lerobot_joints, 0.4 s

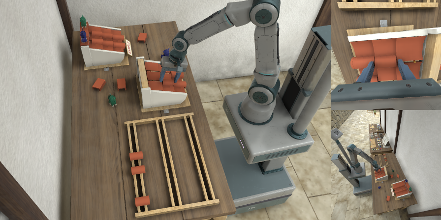R joints 40 8 10 124 9 36 57, 439 -193 108, 24 -1 -97, 97 -5 24, 59. Torso joints 409. Base. Camera 690 795 1169, -14 -60 -79, -97 23 1
{"j1.pos": 40.2, "j2.pos": 8.2, "j3.pos": 10.5, "j4.pos": 123.9, "j5.pos": 8.6, "j6.pos": 35.7, "j7.pos": 56.5, "grip.pos": 54, "t1.pos": 409.4, "forward.pos": 0.0, "left.pos": 0.0, "turn_left.pos": 0.0}

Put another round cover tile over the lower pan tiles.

{"j1.pos": 38.5, "j2.pos": 5.2, "j3.pos": 10.8, "j4.pos": 122.1, "j5.pos": 7.5, "j6.pos": 40.8, "j7.pos": 59.9, "grip.pos": 54, "t1.pos": 409.4, "forward.pos": 0.2, "left.pos": 0.0, "turn_left.pos": 0.0}
